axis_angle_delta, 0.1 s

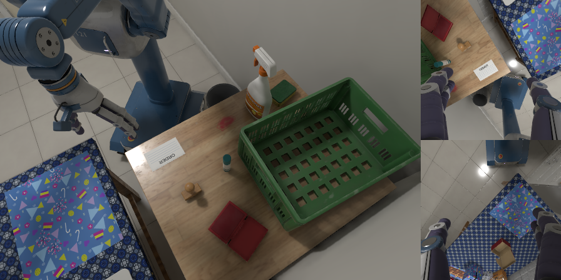R 550 -224 1246, 0 0 -100, 0 100 0, 126, tips 0 -75 146, 12 74 147, -12 74 147. L 580 310 1190, 7 11 -99, 16 -98 -10, 119, tips 0 68 148, 12 -68 149, -12 -68 149. Camera 785 632 1690, -41 -15 -90, -24 97 -5

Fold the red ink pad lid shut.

right position: -0.1 0.0 0.0; rotation: -0.05 -1.00 0.01 0.1
left position: 1.5 4.2 -2.5; rotation: 0.54 -0.51 0.67 9.6; gripper: 12.5; thumb: 0.0 0.1 -0.1; index: 0.0 -0.2 -0.1; middle: 0.0 -0.2 -0.1
